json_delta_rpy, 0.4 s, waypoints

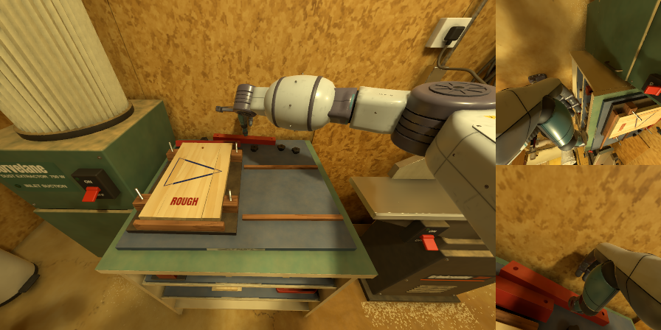R 974 6 891, 27 -2 -96, 96 -11 27, 48, tips 21 23 153, 30 92 155, 6 92 154. L 297 474 912, 51 -86 0, 0 0 100, 45, tips 21 -25 153, 30 -90 154, 6 -90 155. Base. Head 0 40. Camera 257 0 1260, 77 0 -64, 0 -100 0

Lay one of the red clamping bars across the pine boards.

{"right": {"position": {"x": 5.0, "y": -0.4, "z": -61.3}, "rotation": {"roll": 2.2, "pitch": -1.6, "yaw": 4.5}, "thumb": {"thumb_x": 0.0, "thumb_y": -0.8, "thumb_z": 0.5}, "middle": {"middle_x": -0.1, "middle_y": 0.2, "middle_z": 0.1}}, "left": {"position": {"x": 0.0, "y": -0.1, "z": 0.0}, "thumb": {"thumb_x": 0.1, "thumb_y": 0.0, "thumb_z": 0.0}, "index": {"index_x": 0.1, "index_y": -0.5, "index_z": 0.4}, "middle": {"middle_x": 0.0, "middle_y": -0.3, "middle_z": -0.5}}, "base": {"forward": 0.0, "left": 0.1, "turn_left": 0.0}, "head": {"pan": -0.1, "tilt": 0.0}}
